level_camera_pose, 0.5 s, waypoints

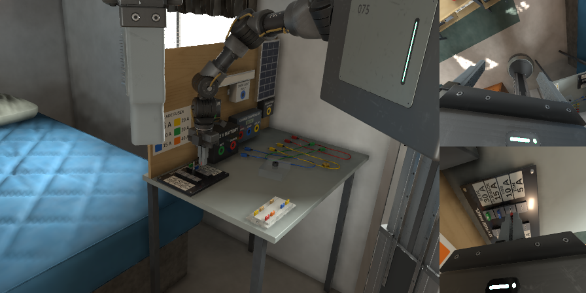R -36 585 1256, 0 100 -1, 78 -1 -62, 4. L -58 83 287, 0 100 0, -25 0 97, 110. Base. Camera 1453, 2 38 92, 100 -5 0
R491646564500600499578499438004 L485521322500600500475500597110 B500500500

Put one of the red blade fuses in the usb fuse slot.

R490651565500600500578500437000 L486521322
